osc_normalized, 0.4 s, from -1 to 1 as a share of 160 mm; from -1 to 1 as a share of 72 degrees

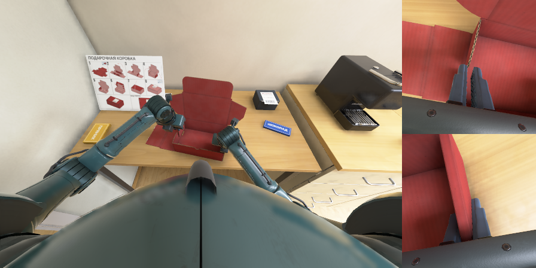R 466 -115 824, 44 -11 -89, -24 -97 0, 9. L 516 113 893, 38 -11 -92, -25 -97 1, 8. Base. Head 0 52. Camera 101 0 1372, 62 0 -79, 0 -100 0

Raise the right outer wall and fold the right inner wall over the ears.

[0.128, -0.061, 0.000, 0.000, 0.000, 0.000, 0.86, 0.254, 0.507, -0.096, 0.037, 0.051, 0.009, 1.00, 0.000, 0.000, 0.000, 0.000, 0.000]
